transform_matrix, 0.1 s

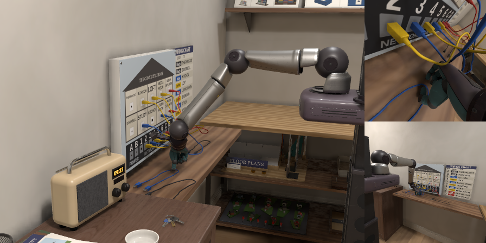R 656 16 2, 5 1 -100, 27 -96 0, 12, tips 18 28 107, 17 66 108, 7 44 72, -10 40 66, -22 40 57. Base. Camera 82 1604 624, 31 -92 -24, -95 -32 1
matrix: 0.961 0.273 0.050 0.656 0.273 -0.962 0.012 0.016 0.052 0.002 -0.999 0.002; gripper: 0.012; thumb: 0.018 0.028 0.107; index: 0.017 0.066 0.108; middle: 0.007 0.044 0.072; ring: -0.010 0.040 0.066; little: -0.022 0.040 0.057
base: 0.000 0.000 0.000

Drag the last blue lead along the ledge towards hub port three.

matrix: 0.961 0.273 0.051 0.656 0.273 -0.962 0.013 0.016 0.052 0.002 -0.999 0.002; gripper: 0.017; thumb: 0.017 0.024 0.106; index: 0.016 0.071 0.108; middle: 0.007 0.044 0.074; ring: -0.010 0.041 0.066; little: -0.022 0.040 0.059
